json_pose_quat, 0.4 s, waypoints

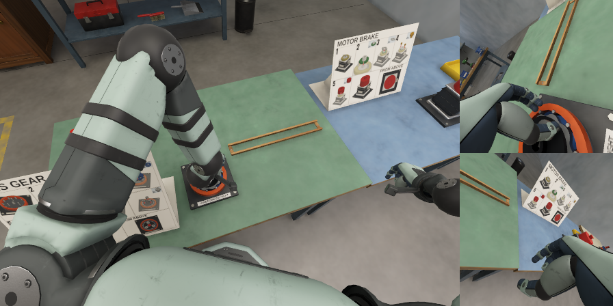R 420 -383 172, 1 0 -100, 98 -18 1, 20, tips 12 16 104, 13 62 105, 5 36 62, -8 34 55. L 404 113 75, 0 -1 -100, -100 0 0, 35, tips 21 -16 104, 20 -64 105, 6 -64 106, -8 -34 55. Base. Head 12 60. Camera 119 11 717, 49 11 -87, 21 -98 0
{"right": {"position": [0.420, -0.383, 0.172], "rotation": [0.003, 0.767, 0.642, 0.005], "gripper": 0.020, "thumb": [0.012, 0.016, 0.104], "index": [0.013, 0.062, 0.105], "middle": [0.005, 0.036, 0.062], "ring": [-0.008, 0.034, 0.055]}, "left": {"position": [0.404, 0.113, 0.075], "rotation": [0.003, 0.709, -0.706, 0.003], "gripper": 0.035, "thumb": [0.021, -0.016, 0.104], "index": [0.020, -0.064, 0.105], "middle": [0.006, -0.064, 0.106], "ring": [-0.008, -0.034, 0.055]}, "base": [0.000, 0.000, 0.000], "head": [0.209, 1.048]}

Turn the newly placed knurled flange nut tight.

{"right": {"position": [0.420, -0.382, 0.172], "rotation": [0.003, 0.767, 0.642, 0.004], "gripper": 0.021, "thumb": [0.013, 0.016, 0.104], "index": [0.013, 0.061, 0.105]}, "left": {"position": [0.417, 0.129, 0.074], "rotation": [0.002, 0.708, -0.706, 0.001], "gripper": 0.040, "thumb": [0.012, -0.012, 0.105]}, "head": [0.207, 1.048]}
